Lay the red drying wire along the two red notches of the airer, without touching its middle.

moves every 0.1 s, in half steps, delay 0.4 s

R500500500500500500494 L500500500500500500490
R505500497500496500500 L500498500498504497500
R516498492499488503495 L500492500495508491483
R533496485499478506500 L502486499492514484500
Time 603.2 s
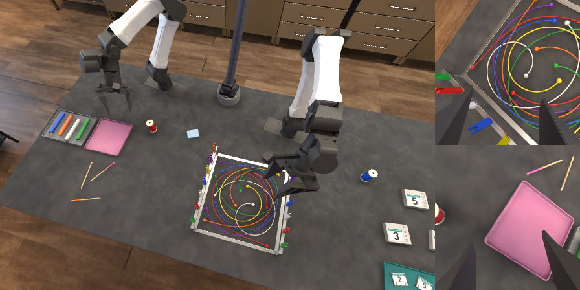C564 R401676374490580440420458457075 L534666296464581454478541589075

R550494474498468508494 L501478497488522477490
R563490468499460510500 L500474496487528471500
R567484464498456513494 L500476496485530467490
R569478463497456514500 L500480496486532466500
R569476463497456514495 L500484496486532466491
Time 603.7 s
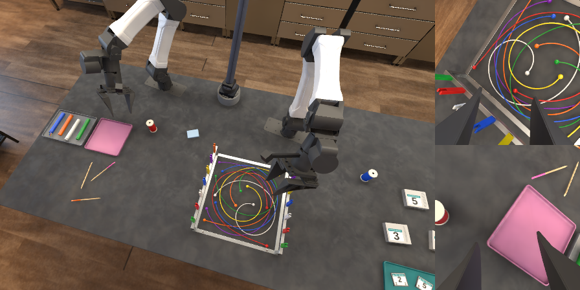C564 R404676372493580440425456451058 L535665296466582453485544588047

R570474461497456514500 L500486496487532468500
R572474460497456514494 L501488494487532468490
R574472459496458512500 L501492494489530467500
R575470458494458513500 L500494493488530465500
R575468458494456513500 L500498493488532465500
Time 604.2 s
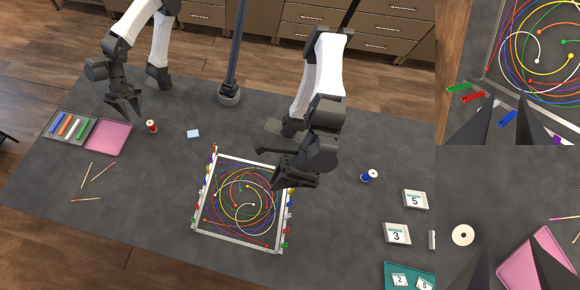C564 R421673364508579439450450430047 L535661295475583451519554582027

R575468458492456514500 L502500492489532467500
R574468459491456512500 L502504492491532466500
R572470460493456511500 L502506492491532466500
R569470460493458511500 L502508492492532465500
R570472461493456511500 L501510490492532465500
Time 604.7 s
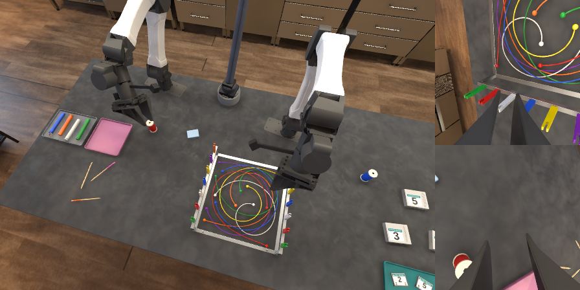C564 R435668357519578440475445420041 L535660294483584448546553571017

R568474465493456511500 L500512488492532465500
R566478469492456510500 L500516488491532466500
R564480470492456510500 L502518487491532466500
R562482471491456508500 L501522486491530466500
R555486475493458507500 L502530487492530465500
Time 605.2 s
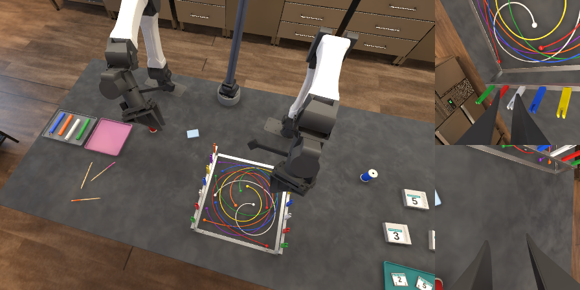C564 R451662349532577444505440420041 L535662293492584446573542555017

R546490479494462506500 L501536490494530464500
R537494484496470505500 L503542493496532463500
R529496489497476502500 L503544493497530462500
R520496495498484501500 L503546493497530462500
L503548493497530462500
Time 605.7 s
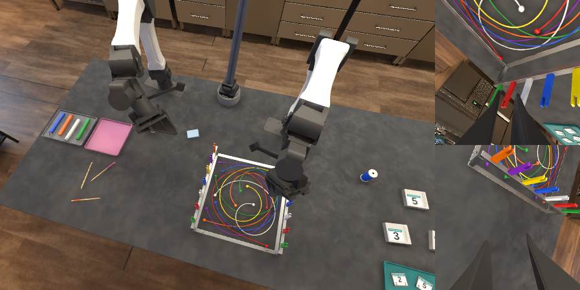C564 R462659342542576450533436430041 L536666291500581442591525534017

R508498498 L503554493497530462500
L503560493497530462500
R506498499499496498500 L503570493497526469500
L502580492499522479500
L503576493501516490500
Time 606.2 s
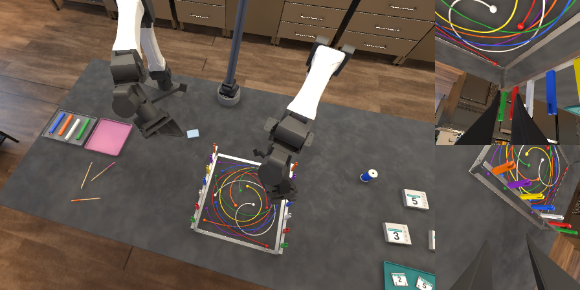C564 R466658340546576454542436436041 L536675289509578438599497510017

L502562496501510494500
L500546500501508497500
L501534502
hold
L502516503
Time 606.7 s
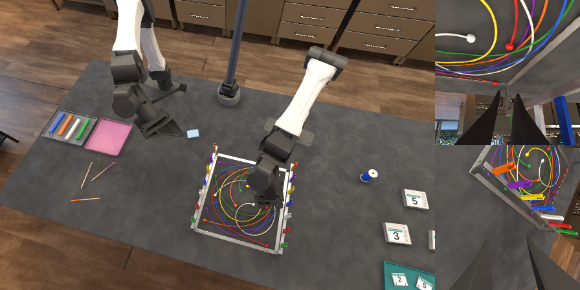C564 R467658340547576454543435437041 L537688287510576436599484497017

hold
hold
L505526504
L507540507
L508548509
L508544509
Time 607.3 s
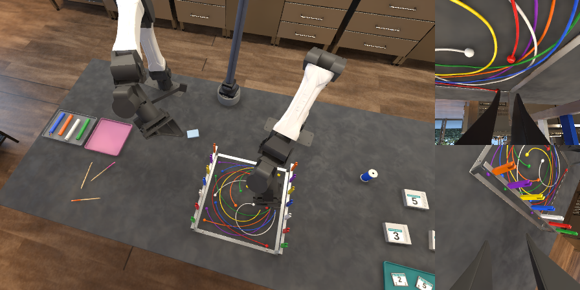C564 R467658340547576454543435437041 L537692287509575435599484495017

L504536507502500499500
L503528505
hold
hold
hold
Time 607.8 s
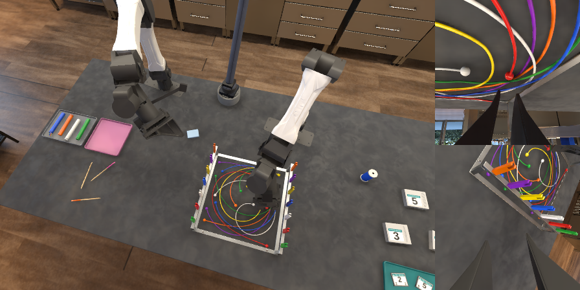C564 R467658340547576454543435437041 L537698288509575435598483495017

L504516502
L503524501
L503526501503500498500
L503522501
hold
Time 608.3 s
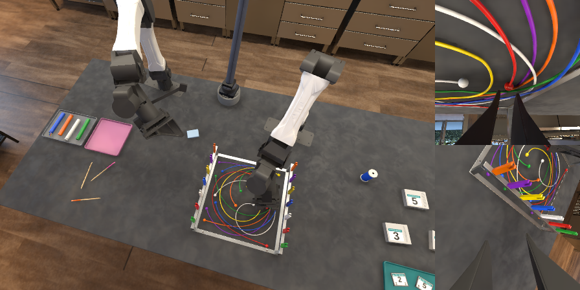C564 R467658340547576454543435437041 L538700288509575435598483495017

L504514502502500499493
hold
L507514503503500498496
hold
hold
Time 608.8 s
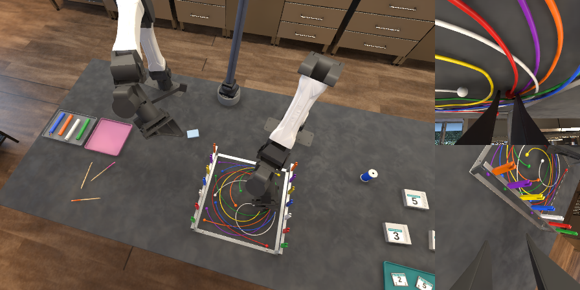C564 R467658340547576454543435437041 L537702288509576435598483495010

hold
L505498504503504498497
L504482502504508500500
L505458504506514501500
L502426503504520502500
L497394499499526506500
L496372500497530507500
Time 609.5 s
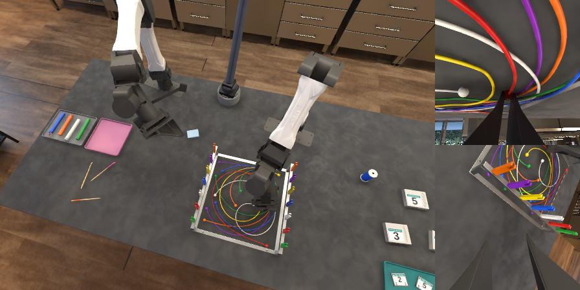C564 R467658340547576454543435437041 L537702288509576435598483494008

L497364507495534508500
L499364510497536507500
L499364514494536506500
L501362516493536504500
L501362521489536505500
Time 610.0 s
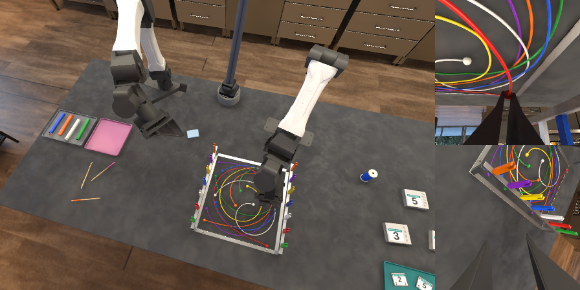C564 R467658340547576454543435437041 L538689289499578437597484479008

L503362524487536506500
L503362528486538504500
R508498498 L503364531483538503500
R516498492500496500500 L502366534482540504500
R529496482500494500500 L503368536479540504500
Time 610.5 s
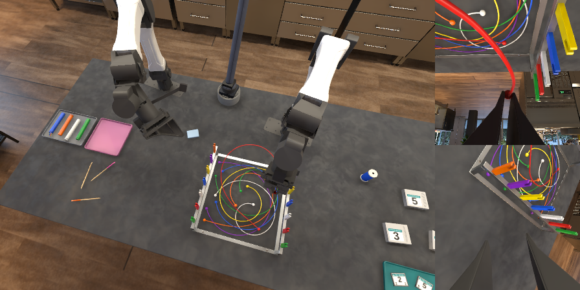C564 R467658340547576454543435437041 L537659292478575438587486453008

R547494469500494500500 L501370537476538503500
R562494459500494500500 L503376538475538501500
R571496452500494500500 L504384540473538502500
R573496448500494500500 L503394538472536501500
R574496445498494501500 L501406537472536501500
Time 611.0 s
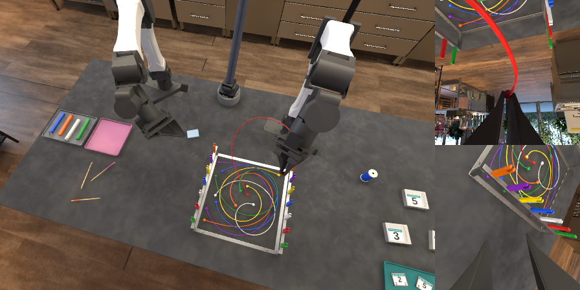C564 R469658340548576455544435437041 L538635298461568438573482434008

R575498447498494501500 L499416533471534499500
R576500448500494500500 L500428531473532498500
R575504449503494501500 L499440529474528500500
R573506450503494501500 L500452526477524500500
R574510452503494501500 L499460522478520499500
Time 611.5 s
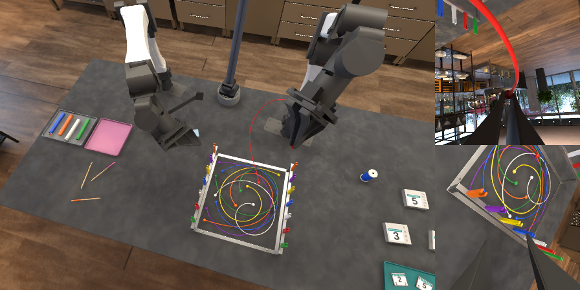C564 R484657329550575457547435440041 L538609306442555440551467421008

R572514453503494501500 L501466521480518498500
R570520454501494502500 L501470521481516500500
R562524459501494502500 L502476518486512499500
R553528467 L501482516488508500500
R541528475504496502500 L501486513491506501500
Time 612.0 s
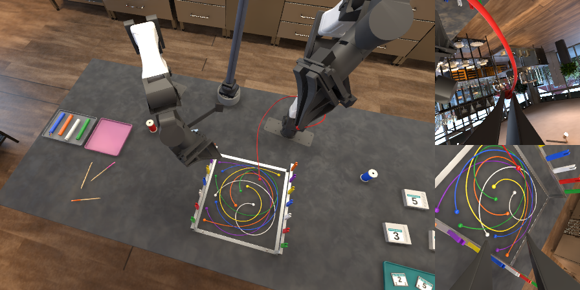C564 R499656319553575460549434443041 L538599311432546443536453420008

R531526481
R519520488
hold
R504510500503500501500
hold
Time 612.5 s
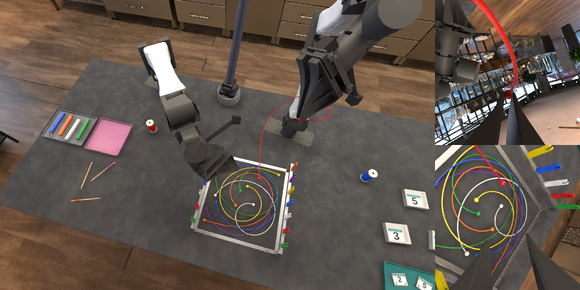C564 R510659312554575461552434445041 L538596313429542444531447421008

hold
hold
hold
hold
hold
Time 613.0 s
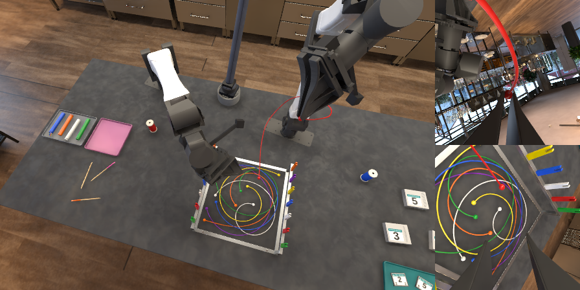C564 R512661310554575462552434445041 L538596313428541444531446421008

hold
hold
hold
hold
hold
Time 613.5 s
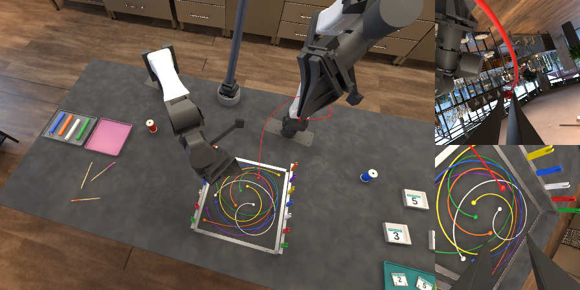C564 R512661310554575462552434445041 L538596313428541444531446421008

hold
hold
hold
hold
hold
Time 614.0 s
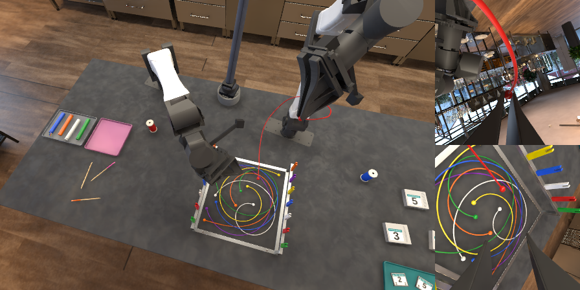C564 R512661310554575462552434445041 L538596313428541444531446421008

hold
hold
hold
hold
hold
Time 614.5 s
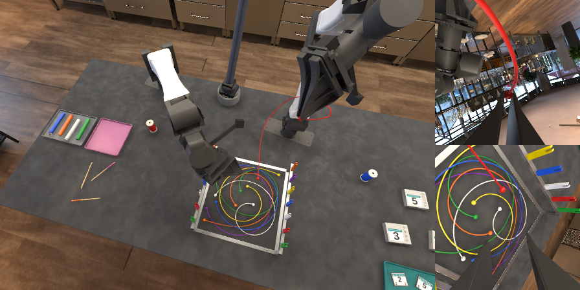C564 R512661310554575462552434445041 L538596313428541444531446421008

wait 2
R525514499503498498500
R546522498504496495500
R568532496505492492500
R578540497505490490500
R580548496505488485500
R575558496507486484500
R561564496506484482500
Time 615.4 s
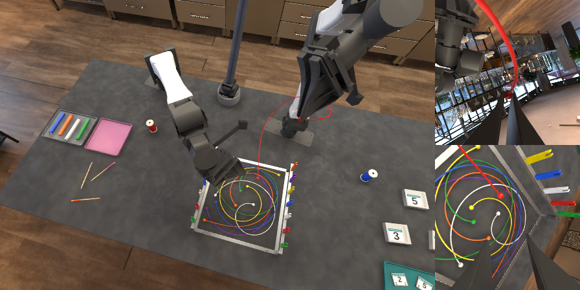C564 R516662310556574463552434445041 L538596313428541444531446421008

R549564496506484482500
R536554497505486485500
R525544499504490488500
R518532498503492493500
R514522501
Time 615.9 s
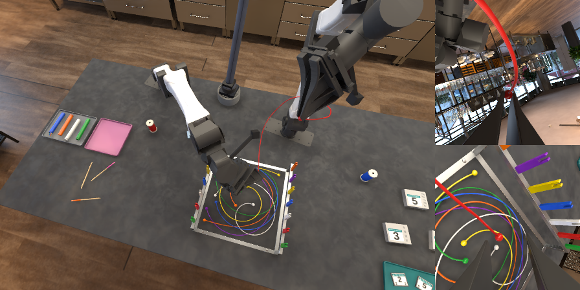C564 R531674309567569472550431448041 L538596313428541444531446421008

hold
hold
R504520502503498498492
hold
R505520504504498500492
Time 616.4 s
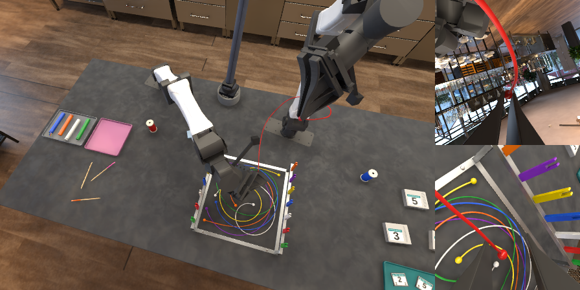C564 R534678308571566476548429449041 L538596313428541444531446421008

hold
R502514503503498501492
hold
R503512501503498501492
hold
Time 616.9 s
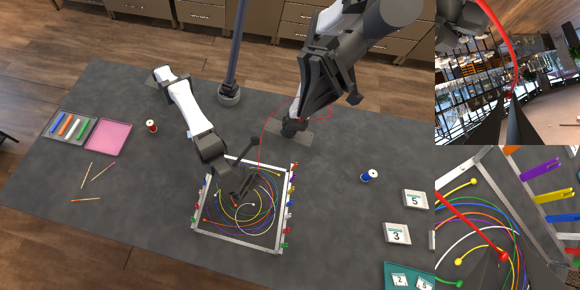C564 R534679308572565476548429449026 L538596313428541444531446421008

R504510502502498499496
hold
R503510505502498499497
hold
hold
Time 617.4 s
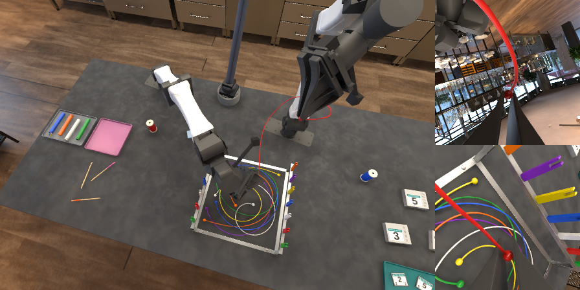C564 R534679308572566476548429449008 L538596313428541444531446421008

hold
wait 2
R494478501500502500500 L513490490498500501500
R484454501500506500500 L527486472497496502500
R464424499499514503500 L546488446497492502500
R440396490499522506500 L559496428499488503500
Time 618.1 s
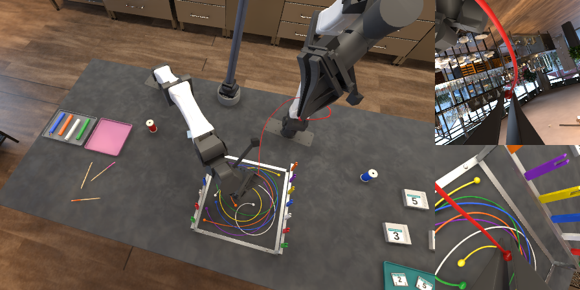C564 R534681308572566477549429449007 L538596313428541444531446421008

R423392486497528507500 L560506426509480506500
R419410487497528507500 L553516434518474510500
R420430488499526506500 L545522444525470513500
R419446491501524506500 L545526447526468512500
R418454492502524508500 L545532447528466511500
